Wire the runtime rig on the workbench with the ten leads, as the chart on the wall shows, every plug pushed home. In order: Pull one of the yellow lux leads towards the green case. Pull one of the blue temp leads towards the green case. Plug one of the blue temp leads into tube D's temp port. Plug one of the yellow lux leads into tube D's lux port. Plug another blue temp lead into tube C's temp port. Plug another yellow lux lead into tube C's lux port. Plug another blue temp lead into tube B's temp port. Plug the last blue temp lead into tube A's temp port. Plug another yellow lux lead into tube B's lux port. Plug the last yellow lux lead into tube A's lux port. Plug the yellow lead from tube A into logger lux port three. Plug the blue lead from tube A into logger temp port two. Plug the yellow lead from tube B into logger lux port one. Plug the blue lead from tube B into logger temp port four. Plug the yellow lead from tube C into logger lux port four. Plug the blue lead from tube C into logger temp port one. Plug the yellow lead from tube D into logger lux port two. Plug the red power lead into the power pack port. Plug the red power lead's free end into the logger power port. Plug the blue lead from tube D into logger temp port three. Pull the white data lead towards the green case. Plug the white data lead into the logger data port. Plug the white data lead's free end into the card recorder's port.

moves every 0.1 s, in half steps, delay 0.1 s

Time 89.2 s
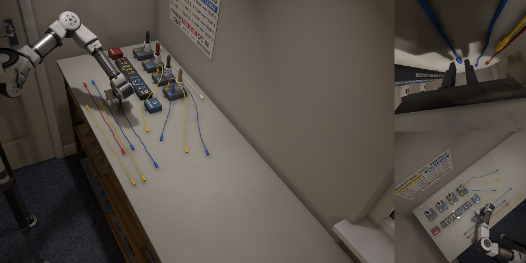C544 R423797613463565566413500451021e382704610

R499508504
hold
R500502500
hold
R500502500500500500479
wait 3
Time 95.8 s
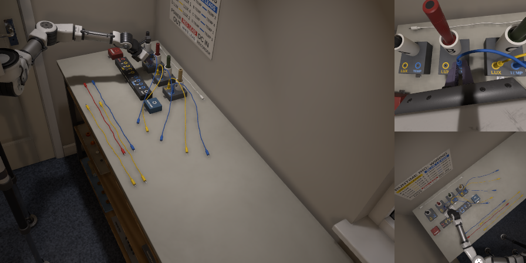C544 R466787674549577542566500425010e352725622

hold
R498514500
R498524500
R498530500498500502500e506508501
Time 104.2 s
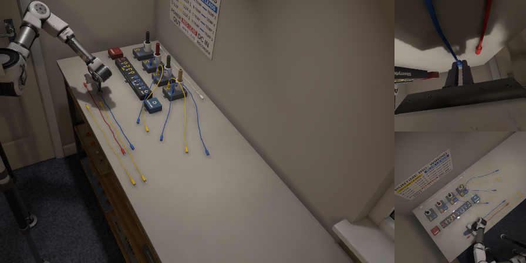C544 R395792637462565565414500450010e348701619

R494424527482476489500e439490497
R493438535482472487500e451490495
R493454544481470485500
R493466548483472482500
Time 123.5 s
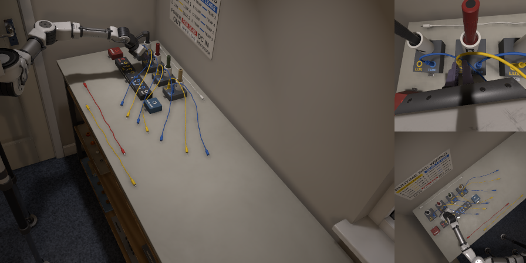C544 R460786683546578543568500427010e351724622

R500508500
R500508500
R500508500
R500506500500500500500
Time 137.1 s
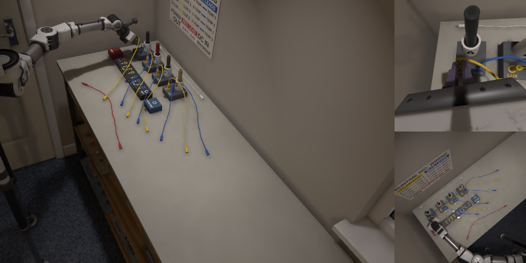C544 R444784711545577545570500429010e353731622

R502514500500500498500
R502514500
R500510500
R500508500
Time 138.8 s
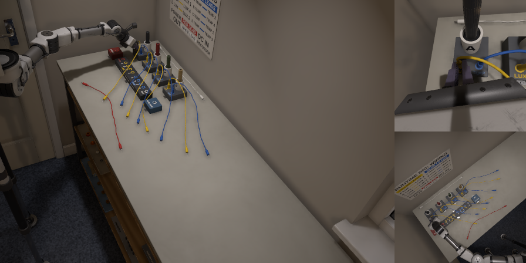C544 R445790711547575546570500429010e353736622

R500508498
R500502498
R500496498
hold
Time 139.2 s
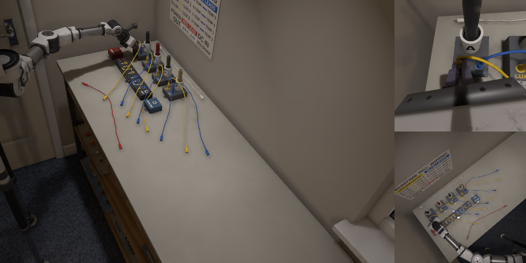C544 R445790711546576545570500429010e353736622

hold
R500504498
R500512498
R500514498
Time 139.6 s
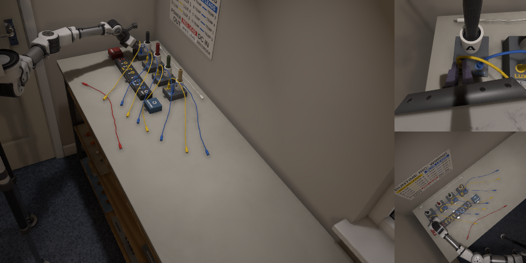C544 R445790711546576545570500429010e353736621

hold
R500508498
R500504500e504492497
R500502500
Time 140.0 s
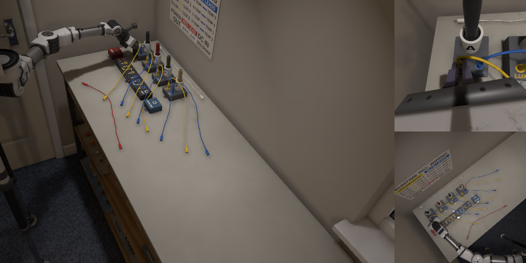C544 R445790711547576545570500429010e353736621

hold
hold
R500502498498500500511
hold
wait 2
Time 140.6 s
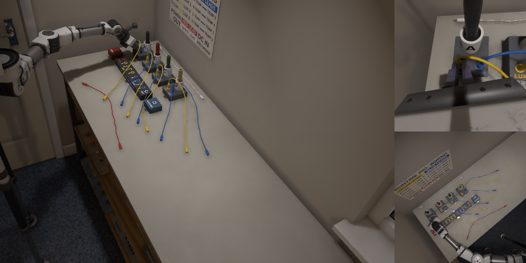C544 R445790711546576545570499429010e354735621

R500500500500500500500
hold
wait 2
R490482489
R479462479
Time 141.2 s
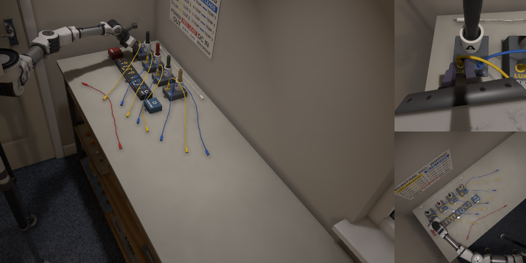C544 R445791711546577545570499429021e354735621

R465440469
R459430458496500503500
R461434443488496512500e449438500
R465448431479492519500e475432498
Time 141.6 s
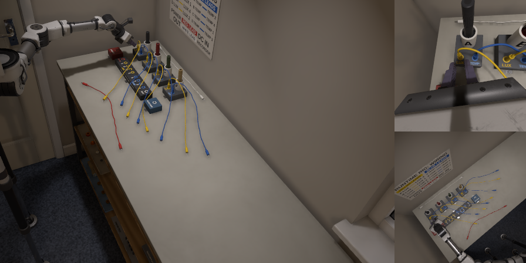C544 R438779705546577544570499429021e340728623

R474468425475490522500e495442497
R480488424473490524500
R485498425471490525500
R487500429471490523500
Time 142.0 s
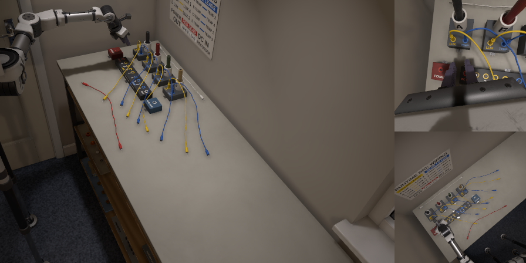C544 R431771689530589534575500434021e337716622

R490502435471490523500
R490504437469490523500
R493506438469490521500
R493504440469490521500e540494498
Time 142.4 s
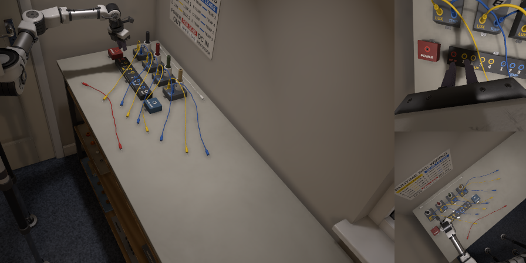C544 R428772675512598516580500440021e342713622

R491504443469490521500e542494498
R491504443471490521500
R491506443470490519500
R492508445468490517500
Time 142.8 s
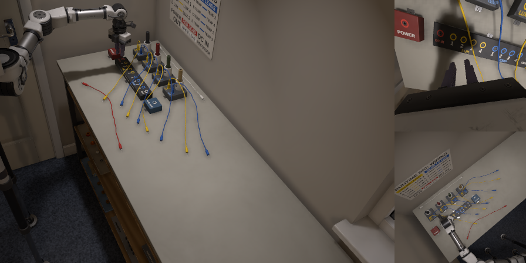C544 R426773663496600494585500447021e350712621

R493508444468490517500
R492508445468490517500
R491510443468490517500
R491512441468490517500e522518499
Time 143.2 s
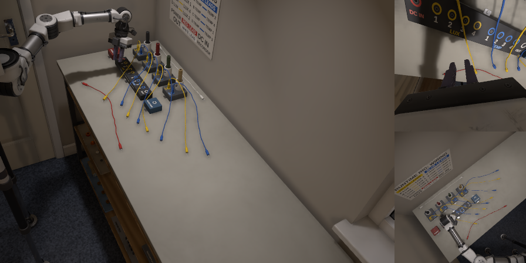C544 R425774650485594471588500453021e356716621

R493514438468490515500e514512498
R490514437468490515500e508512499
R488518433466490513500e500524502
R487524429466490513500
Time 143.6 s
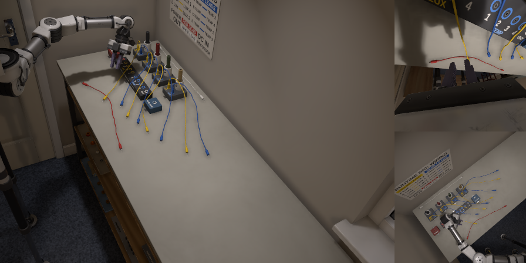C544 R422777637477582448592500460021e359720621

R486536423469490511500
R486546419475492508500
R488548437484494504500
R492542461494498503500
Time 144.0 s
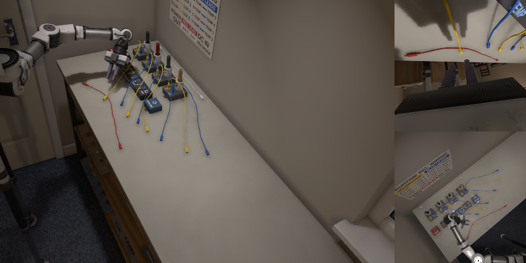C544 R419784620475566429594500467021e354729622

R495526483
Re498498500
hold
hold
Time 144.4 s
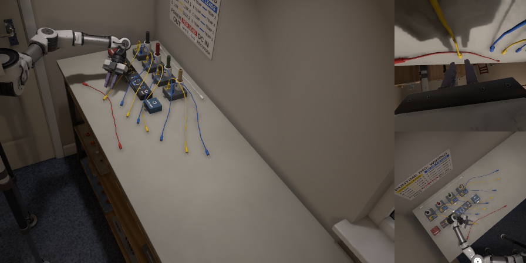C544 R418790615475564428595500468021e352733622

R492516477
R485530456500502500500
R485534454
R489530465
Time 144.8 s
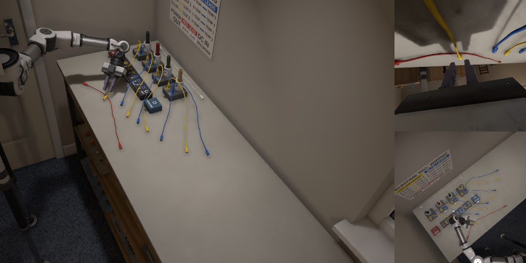C544 R417793610475564428594500467021e349734622

R493526481
R497518492
R500510498
R500508498500502500500
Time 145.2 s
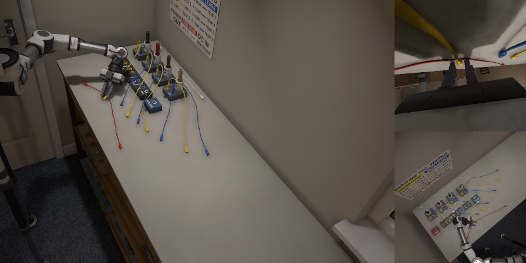C544 R415798606475564428594500467021e346737622

Re502498500
hold
hold
R500508498500500502479
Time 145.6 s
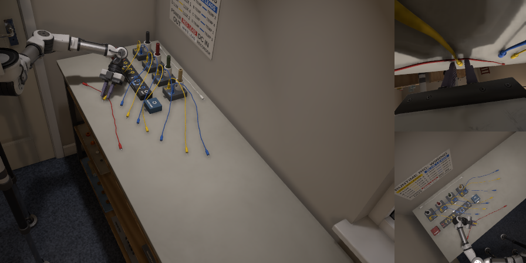C544 R415798606475564428594499466021e346736622

hold
hold
hold
hold
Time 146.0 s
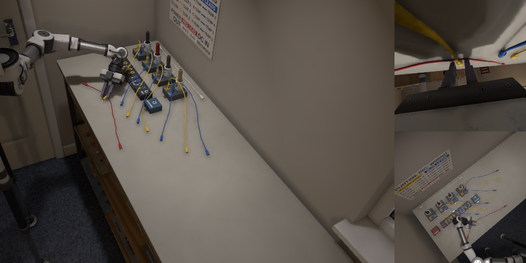C544 R415798605475564427594499467016e347736622

R496508499
hold
hold
hold
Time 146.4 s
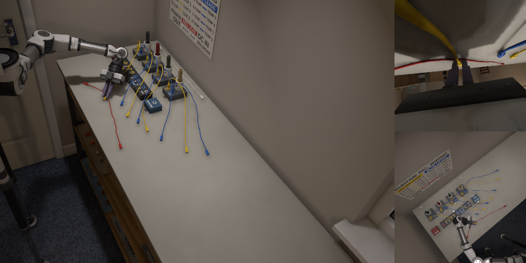C544 R415798605475564427594499467010e347737622

R496486501
R497462505504502501500
R500438510516506496500e493446505
R502430516525512490500
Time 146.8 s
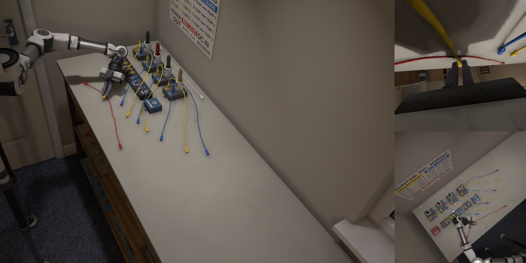C544 R415795606474565428594500466010e346734622

R505438521530516487500
R506452525530516487500
R507462531530514485500
R505468536530514483500e483448495
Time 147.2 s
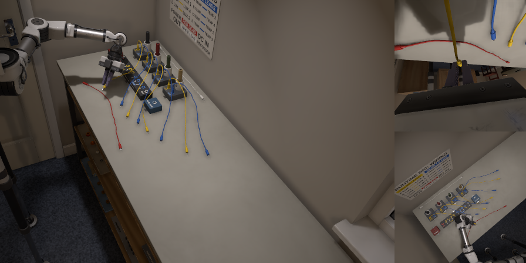C544 R416782610474580447590500456010e343721623

R505474536530516483500
R507480535530516483500
R508484539528514482500
R508488541528514482500
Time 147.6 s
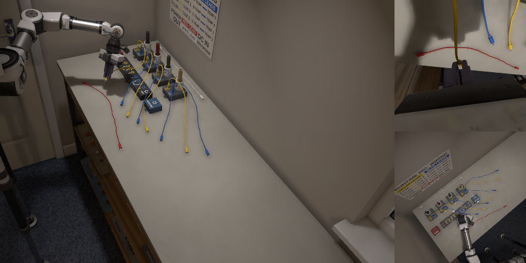C544 R417776618480593469584500446010e340711621

R508494539530516481500
R508494539529516479500
R508496541527516478500e467488495
R508500541525514478500e461492494
